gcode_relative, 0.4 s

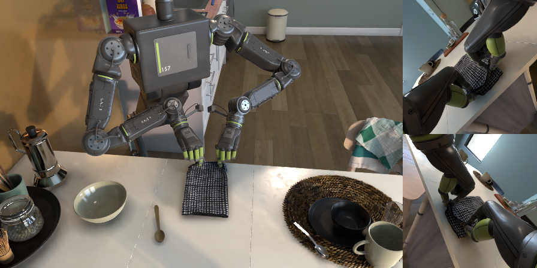R 335 -46 31, 25 1 -97, 97 5 25, 0, tips 16 42 122, 17 54 124, 7 45 63, -10 43 56, -22 42 51. L 374 31 25, 13 -17 -98, -62 75 -21, 0, tips 15 -36 125, 16 -54 126, 6 -45 63, -10 -43 56, -22 -42 51. Camera 1182 -425 814, -74 35 -58, 45 89 -4

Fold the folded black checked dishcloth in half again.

T1 G91 G1 X1.2 Y3.5 Z-1.0
T2 G91 G1 X-0.9 Y0.1 Z-0.5 A-0.1 B0.0 C-1.0 S0.6
